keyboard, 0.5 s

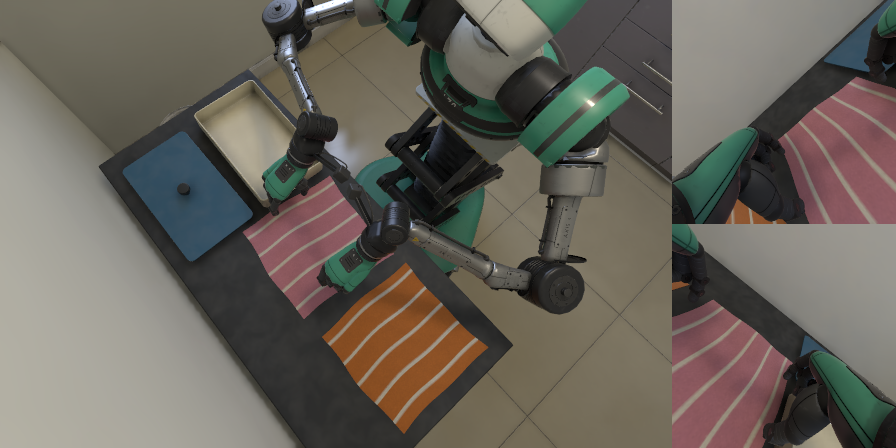R -102 870 368, 0 100 0, -78 0 -63, 46, tips 15 4 125, 15 86 125, 6 44 74, -10 40 66, -21 39 60. L 16 867 200, 0 100 0, 83 0 56, 45, tips 15 -5 125, 16 -86 125, 6 -44 74, -10 -40 66, -22 -39 60. Base. Camera 936, 1 94 34, 100 -1 0

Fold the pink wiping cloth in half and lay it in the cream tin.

R> f17 x10 thumb 0 4 0 index 1 -5 0 middle 0 0 -1 ring 0 0 -1 little 0 0 -1 L> f19 w1 x7 thumb 0 -3 0 index 0 4 0
